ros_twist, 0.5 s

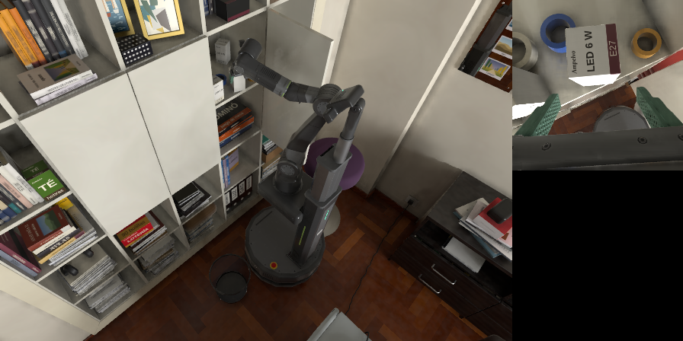R 409 10 1342, 44 -17 -88, -35 -94 0, 96. Camera -512 827 2237, 43 -43 -79, -69 -72 2

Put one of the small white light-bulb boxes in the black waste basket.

twist: {linear: {x: 0.042, y: -0.011, z: -0.025}, angular: {x: -0.09, y: -0.20, z: -0.12}}
gripper: {position: 0.097}
